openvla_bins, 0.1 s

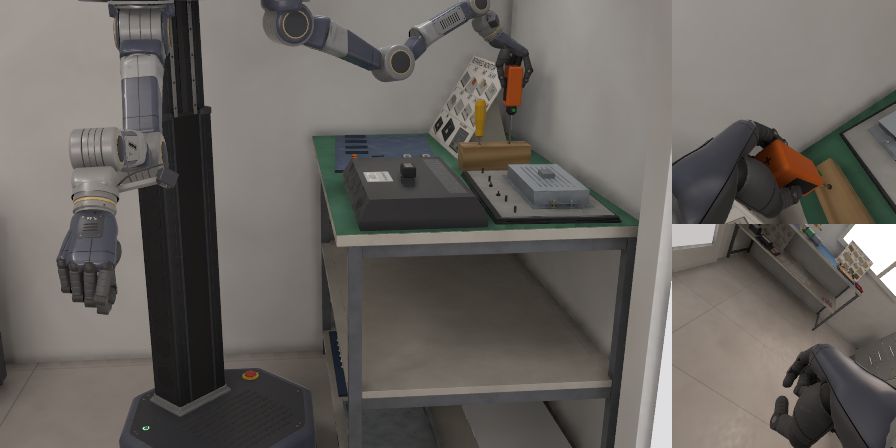R -322 122 1115, 1 96 30, 10 29 -95, 4, tips 18 33 106, 18 61 108, 7 43 74, -10 40 66, -22 39 60. L 488 -391 2185, 1 96 29, -100 4 -8, 36, tips 16 -21 124, 24 -72 126, 6 -71 126, -11 -43 56, -22 -42 51. Base. Camera 525, -1 -95 -30

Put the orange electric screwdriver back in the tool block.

128 128 128 128 128 128 12 128 128 128 128 128 128 128 128 128 128 128 128 128 128 128 128 129 129 128 128 128 56 127 128 129 128 128 128 128 128 128 128 128 128 128 128 128 128 128 128
